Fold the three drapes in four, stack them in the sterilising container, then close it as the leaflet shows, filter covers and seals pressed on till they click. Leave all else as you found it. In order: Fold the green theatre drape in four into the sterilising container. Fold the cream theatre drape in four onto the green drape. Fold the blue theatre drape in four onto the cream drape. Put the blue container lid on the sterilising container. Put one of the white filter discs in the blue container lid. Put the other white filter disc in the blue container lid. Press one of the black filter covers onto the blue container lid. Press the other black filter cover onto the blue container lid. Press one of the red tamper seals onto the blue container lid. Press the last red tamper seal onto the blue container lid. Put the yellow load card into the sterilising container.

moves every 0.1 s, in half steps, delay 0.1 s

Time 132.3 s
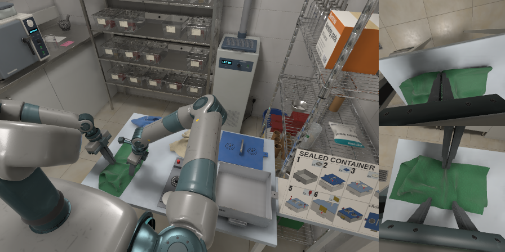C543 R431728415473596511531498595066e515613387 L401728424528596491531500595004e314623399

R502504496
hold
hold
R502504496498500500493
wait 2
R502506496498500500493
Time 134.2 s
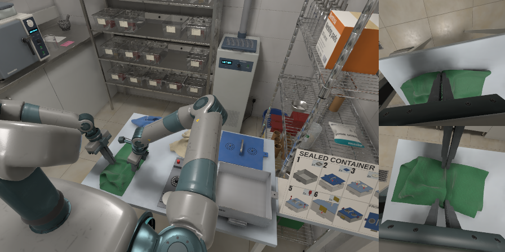C543 R431728415473596511531498595018e515613387 L401728424528596491531500595004e314623399

hold
R501506494498500500496
hold
R502506496498500500497
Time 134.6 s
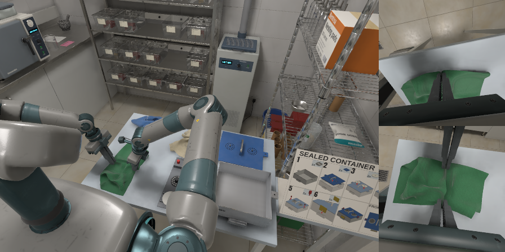C543 R431728415473596510531499595007e515613387 L401728424528596491531500595004e314623399

hold
hold
R502504496
R502504496500500500497
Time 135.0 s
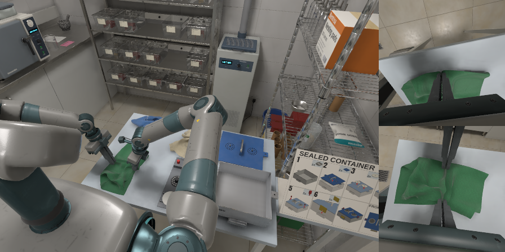C543 R431728415473596510531499595004e515613387 L401728424528596491531500595004e314623399

R502506496
hold
R502506496500500500504
hold
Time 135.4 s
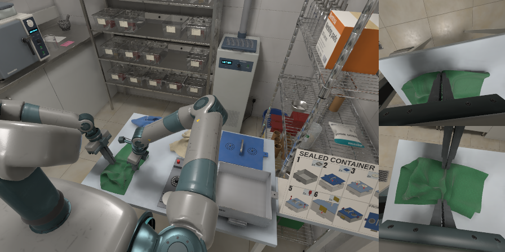C543 R431728415472596510531499595003e515613387 L401728424528596491531500595004e314623399

R502504496
hold
R502506496
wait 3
R502492496 L500490498
R504480496 L500478498
R504468496 L500464498
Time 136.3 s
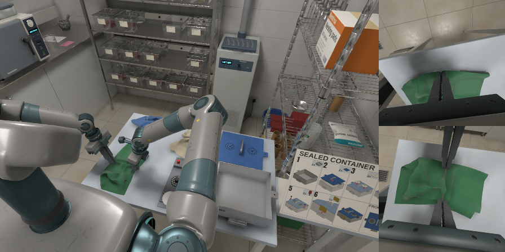C543 R431727415473596510531499595004e515613387 L401728424528596491531500595004e314623399

R504458496 L500456496
R504454496 L500454496
R504454496 L500454496
R504446498 L502446496
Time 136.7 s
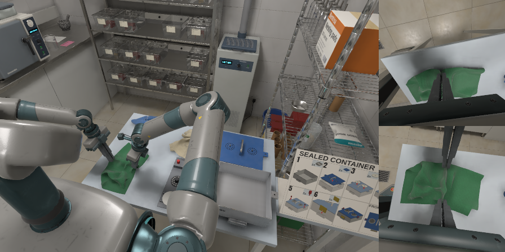C543 R431722414473596510531499595004e517609386 L401722424528596491531500595004e312620398

R506436497498498500500 L504438496e495474494
R508428497 L506428495500498500500e493466493
R508426495500496500500 L506426495
R508424495 L505424493500496500500
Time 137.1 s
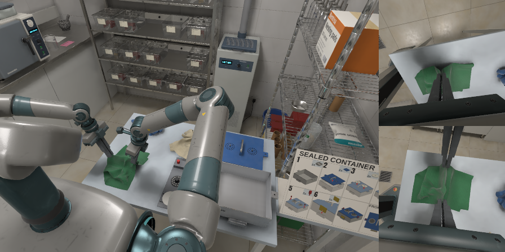C543 R432712414472596509530499595004e519604385 L401712423528596491530500595004e310616396

R508424495e515458487 L505424493
R506424497500498500500e515456485 L505424493
R508424497e513458485 L508424495500498500500
R508424497498496500500 L508424495
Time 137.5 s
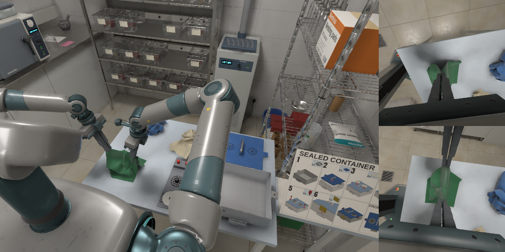C543 R433700414473596510529499596004e522596383 L402700423528596491529500596004e309611394

R508424495 L505424493
R508424495 L506424495500498500500e497466492
R508424495500498500500 L505424493
R508424497500496500500 L505424493500496500500
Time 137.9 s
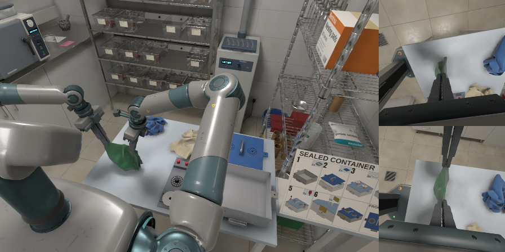C543 R434688414472596509528499596004e525589380 L402688423529595492528500596004e308607393

R508424495 L507424493
R508424497 L507424493
R508424497500498500500 L508424495500498502500
R508424497 L505424493
